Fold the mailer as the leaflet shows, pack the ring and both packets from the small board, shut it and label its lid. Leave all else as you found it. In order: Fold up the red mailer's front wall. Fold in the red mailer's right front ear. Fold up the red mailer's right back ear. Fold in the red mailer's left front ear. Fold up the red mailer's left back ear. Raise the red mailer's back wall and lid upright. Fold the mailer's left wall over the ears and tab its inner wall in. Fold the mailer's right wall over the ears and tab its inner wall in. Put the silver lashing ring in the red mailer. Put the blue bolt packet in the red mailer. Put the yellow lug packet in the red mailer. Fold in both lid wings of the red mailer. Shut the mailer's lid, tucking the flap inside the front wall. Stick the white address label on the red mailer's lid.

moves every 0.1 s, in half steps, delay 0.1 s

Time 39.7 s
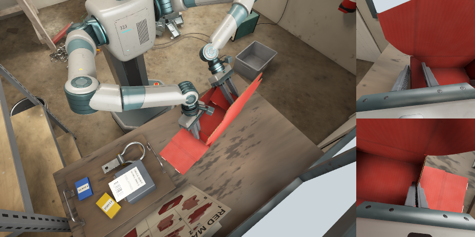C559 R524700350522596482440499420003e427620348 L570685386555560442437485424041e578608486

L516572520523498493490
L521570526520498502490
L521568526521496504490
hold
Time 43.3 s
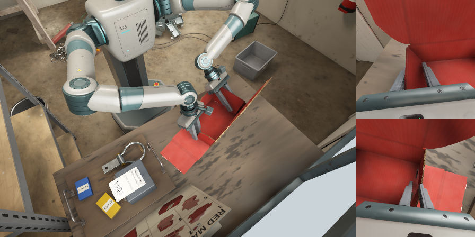C559 R523700351523596483441500419020e426620348 L570695388560561448437497423044e578615481

hold
hold
L518548514506500495490
hold
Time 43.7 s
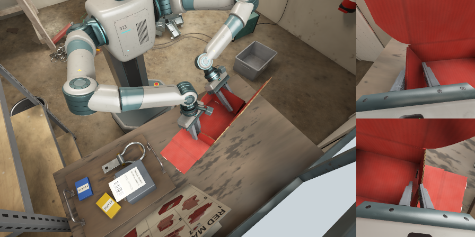C559 R523700351523596483441500419020e426620348 L570695388560562449437497422043e578615480

hold
R506522501
L517546512504498496490
hold
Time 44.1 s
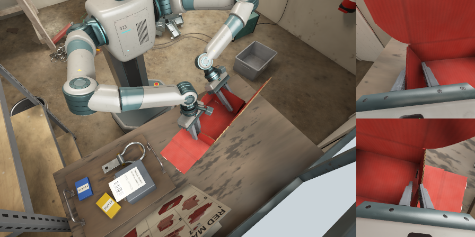C559 R523700351523596483441500419020e426620348 L570695388560562449437498423041e578615481

hold
hold
hold
hold
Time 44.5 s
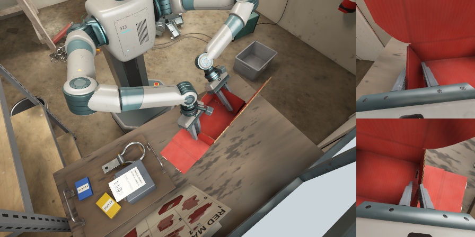C559 R523700351523596483441500419020e426620348 L570696389559563450437498423039e578615481

L517542508499500494490
hold
L517542506
L517542506499498492490
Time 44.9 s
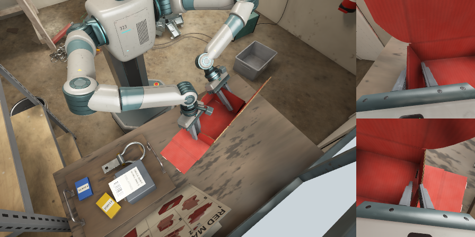C559 R523700351523596483441500419020e426620348 L570696389559564450437498423037e578615481

L517540506499498492490
L517540504499498492490
hold
hold
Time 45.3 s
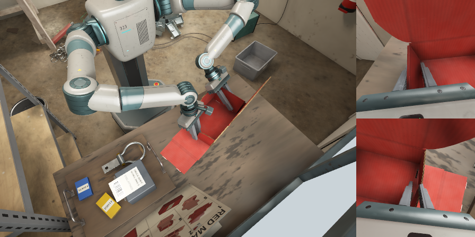C559 R523700351523596483441500419020e426620348 L570696389559564450436499423034e578615481

hold
L516538502497498492490
hold
L516538500497496490490
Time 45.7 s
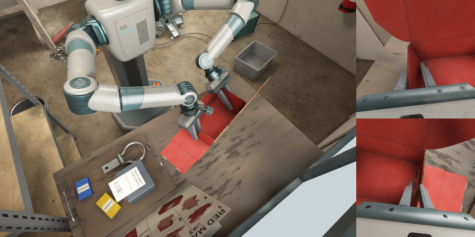C559 R523700351523596483441500419020e426620347 L570696390558564450436499423031e578614482

L516538500497496490490
L516536500497496490490
hold
hold
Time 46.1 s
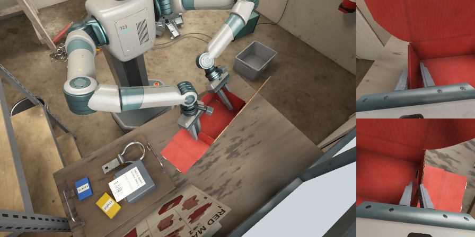C559 R523700351523596483441500419020e426620347 L570697390558565450436499423028e579615482

hold
L516536498497496490490
R506520501502502502497
R504512500507506507500
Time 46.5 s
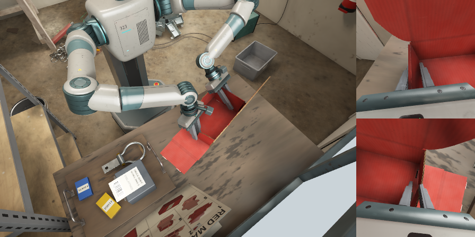C559 R523700351523596483441500419020e426620347 L570697390558565451436499423026e579615482

R504504502512512515496
R502496502516514518500 L514534496495496490490
R500488500519514522496
R498480502523510526500
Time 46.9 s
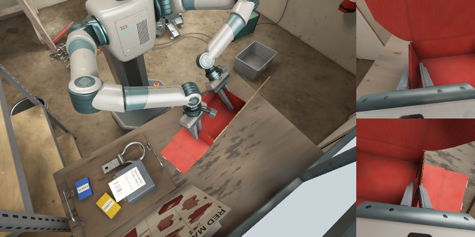C559 R523700351516598487437500422016e430620349 L570697390558565451436499423024e579614482

R498478504523504528500
R498486504518502520500 L513532494495496489490
R500494504
L513532493495498489490
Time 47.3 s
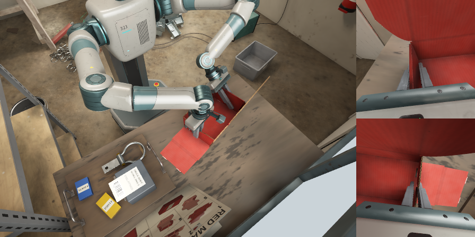C559 R523697351502600499434500425013e437621352 L570697391558565451436499423022e579614482

L513532493495498489490
L513532493495498489490
R502502498500500500487
hold
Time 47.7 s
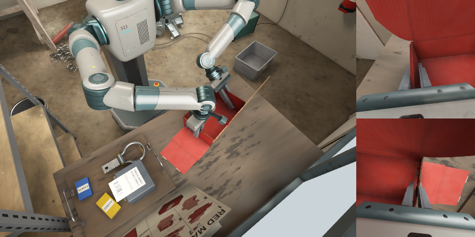C559 R523697352500600500434500425013e438621352 L571697391558566451436499423018e579614483

hold
R500502498
hold
hold
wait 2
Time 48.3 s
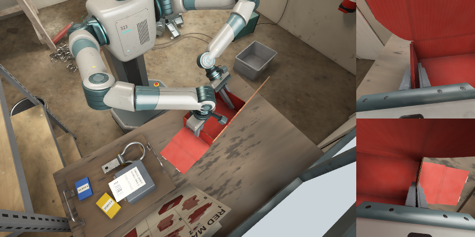C559 R523697352500600500434500425002e438621353 L571697391557566451436499424016e579614483

R500502496
R500504496
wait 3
L518504480493500489510
L525484469493504489506e497496494
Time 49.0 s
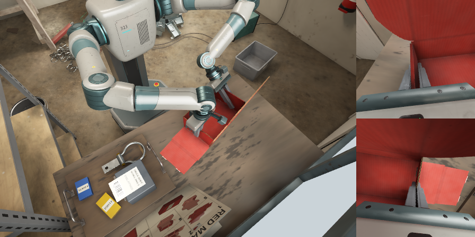C559 R522697351500600500434500425002e438621352 L571697391557566451436499424016e579614483

R502514498 L527478471
R498526500
R494538503
R494550503 L502490500498500496497
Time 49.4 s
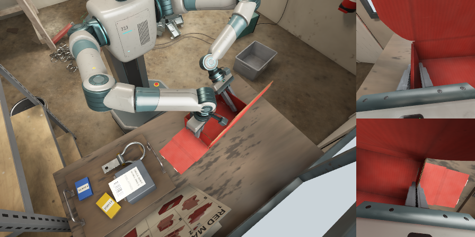C559 R523697350500600500434500425002e438621352 L574696386558563448434499425022e579613482

R494552503 L504498504500500498500
R494548501 L507500507500500498497
L507500507
hold
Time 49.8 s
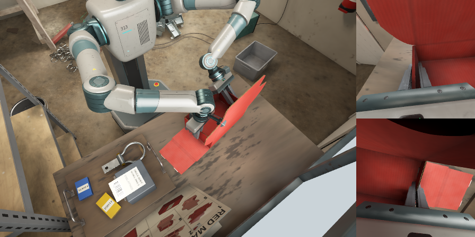C559 R523700351501600499433500425003e438622352 L574695387559562447433500425018e579613483

hold
L504500502502498500482
hold
hold
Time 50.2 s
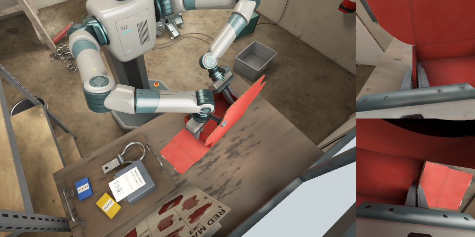C559 R523700351501600499434500425003e438623352 L574694387558561446432499427010e579613484

L508502503
hold
hold
R496532502 L508506495506498503500
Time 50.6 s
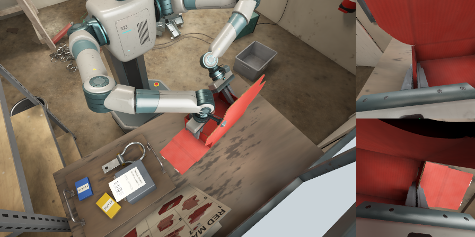C559 R523700351501600499434500425002e438623352 L574694387557561445431499428009e580614485

R496538502 L509512487511504509500
L512520483511506511500
L512528485511506509507
R496534500 L511542487504502504500
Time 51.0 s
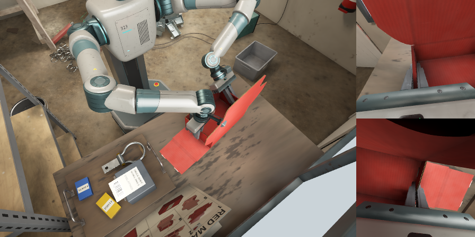C559 R523701351500600499434500425003e439623352 L575695386554563444428500430009e580614486

L509556489498500496500e502540480
L507550491e502540482
R496534500502498502517
hold
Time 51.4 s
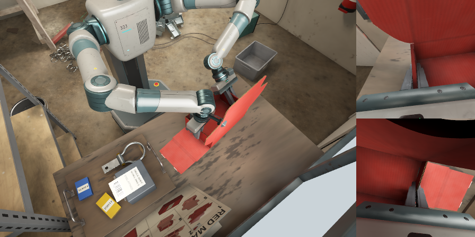C559 R523701351501600499434500425003e439624352 L575697386552566446428500431009e580614486

hold
L507538489491500491500
hold
hold
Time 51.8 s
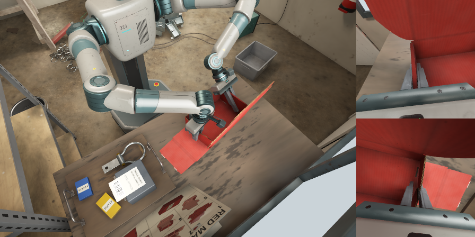C559 R522701350500600499434500425016e439624352 L575698386552567446428500431009e580614486

hold
R501508508502498500514
R501478508
R503430510
R507378505e500428516
R515348510
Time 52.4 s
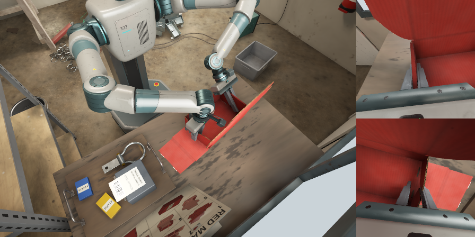C559 R523699351500600500434500425030e438622352 L575698385551567446427500432009e580614486

R533354523502500498489
R568398547501504494500
R600442567503506488489
R624476585502508484500
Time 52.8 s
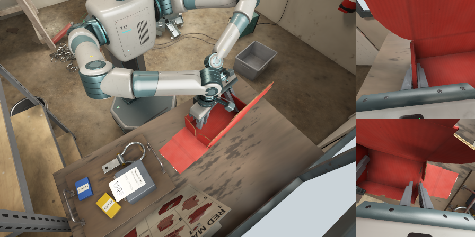C559 R527675354502600500434501425019e441610357 L575698385551567446427500432009e580614486

R635492592504510479493
R637496596504510479500
R639500595504510479500e589508573
R639506593502508480500
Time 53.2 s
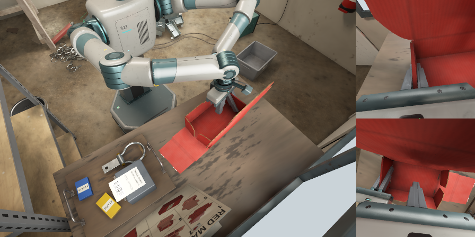C559 R547672368511599501431509428000e455611366 L575698385551567446427500432009e580614486

R634514588502508482500
R610522570
R582530549 L509532491491498489500
R547536525 L508514495495498494500
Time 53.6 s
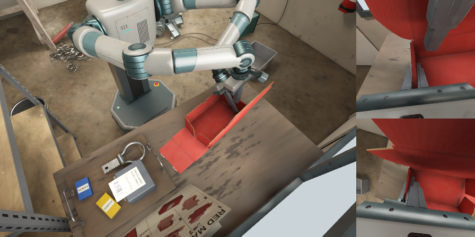C559 R569673383520598502429516432000e470613379 L575698385551567446427500432009e580614486

R523538508 L504496500500498498500
R506542499 L502492502502498500500
R500540500500500498500 L500490500500498500500
R494542503 L498492502
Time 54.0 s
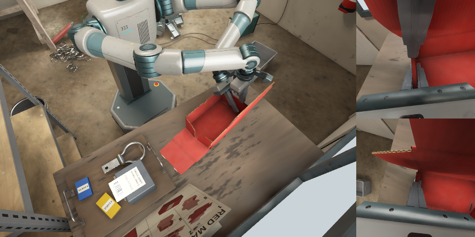C559 R575679385522598502429517432000e475617384 L576698385551568447427500431009e580613486

R496552502
R496554502
hold
hold
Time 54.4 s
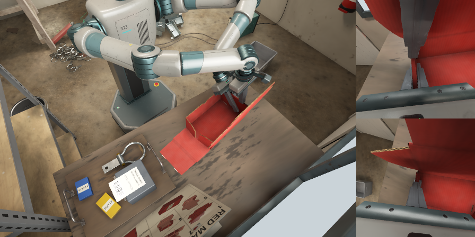C559 R575679385524597502429519432000e474617382 L575698385551567446427500431009e580614486

hold
hold
hold
R496552504
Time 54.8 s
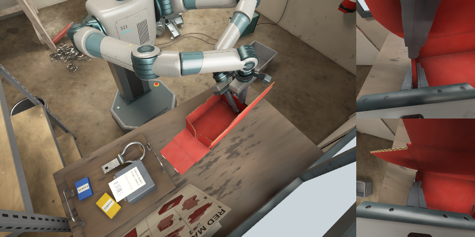C559 R575679385524597502429519432000e474618382 L575698385551567446427500431010e580614486

hold
hold
R496556504 L500494502500498500490
R496560504
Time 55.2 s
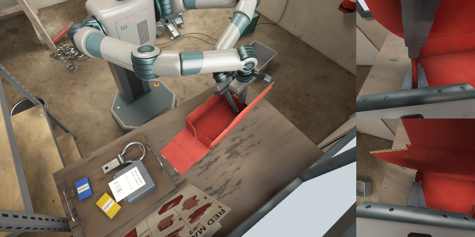C559 R575679385524597502429519432000e474618382 L575698385551567446427500431009e580614486

R496562504
hold
hold
hold
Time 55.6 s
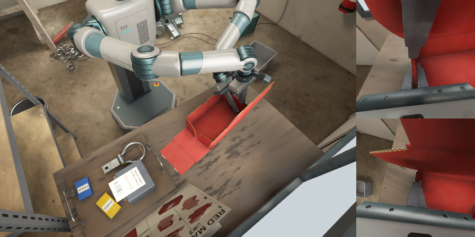C559 R575680385524597502429519432000e474618382 L575698385551567446428500431009e580614486

hold
hold
hold
hold
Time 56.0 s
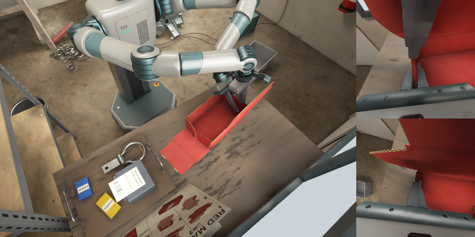C559 R575680385524597502429520432000e474618382 L575698385551567447428500431009e580614486

R496562504 L502492502507500493510
R496564504 L504490502513500487507
hold
hold
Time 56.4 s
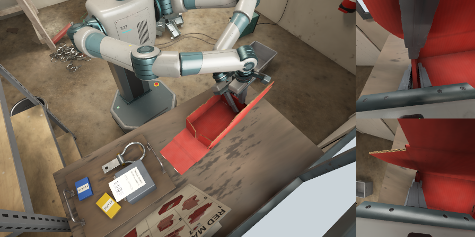C559 R575680385524597502429519432000e474618382 L576697386553567448427504431016e579613485

L504502500
Le496492496
hold
hold
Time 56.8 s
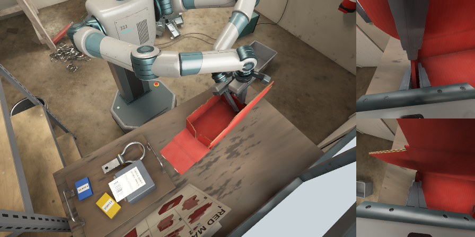C559 R575680385524597502429520432000e474618382 L576696386555567450428508431016e578611483

hold
hold
hold
L502502498
